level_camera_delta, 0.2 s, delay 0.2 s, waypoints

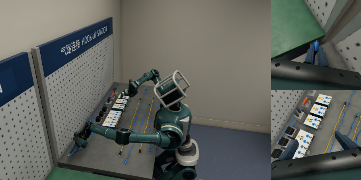R -44 860 1609, -25 76 60, 91 -2 41, 110. L -399 1015 1068, -53 70 -47, -65 2 76, 12. Base. Camera 1101, 1 44 90, 100 -3 0

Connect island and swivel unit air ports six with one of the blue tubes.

R500500500500500500500 L540450420496488503488 B500500500
